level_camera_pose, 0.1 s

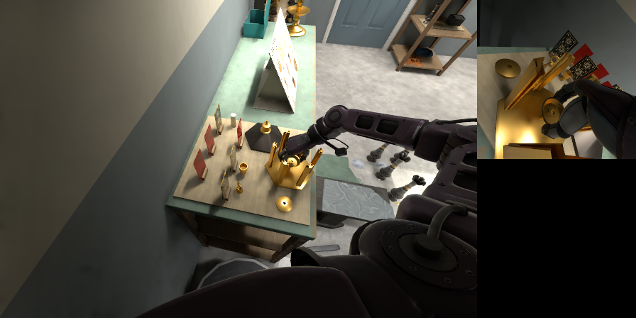R 184 552 362, 2 100 2, -99 2 -10, 43, tips 12 10 104, 20 66 105, 5 66 105, -8 36 48, -18 35 44. Base. Head -18 56. Camera 624, 0 83 56, 100 0 0
R546638341502600502401502490043t500500500i500500500m500500500r500500500l500500500 B500500500 E500500

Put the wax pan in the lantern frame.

R546639341502600502400502490029t500507500i500497500m500496499 E501500
